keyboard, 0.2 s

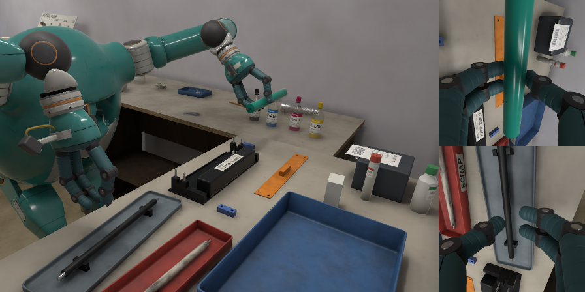R -188 299 464, 30 94 -15, -85 33 41, 15, tips 0 -17 145, 12 16 147, -12 16 146. L 131 227 859, 61 70 -36, 60 -71 -37, 16, tips 0 20 146, 12 -14 144, -12 -13 144. Camera 379, 2 39 92, 100 -5 0

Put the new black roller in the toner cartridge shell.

R> d1 f1 thumb 0 -2 0 index 0 1 0 L> x15
